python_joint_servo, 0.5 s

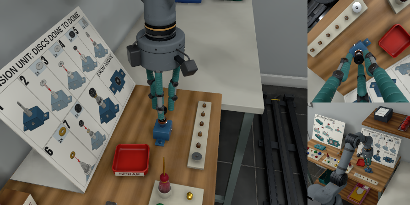R joints 10 -6 38 97 -14 52 -20, 609 -48 93, 0 0 -100, -6 100 0, 32. Torso joints 796. Camera 494 448 529, 21 -74 -63, -97 -23 -4
arm.servo_j([0.166, -0.111, 0.663, 1.693, -0.241, 0.912, -0.353])
arm.gripper.move(0.032)
torso.move(0.796)

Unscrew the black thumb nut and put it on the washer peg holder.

arm.servo_j([0.020, 0.093, 0.664, 1.689, -0.243, 0.918, 0.703])
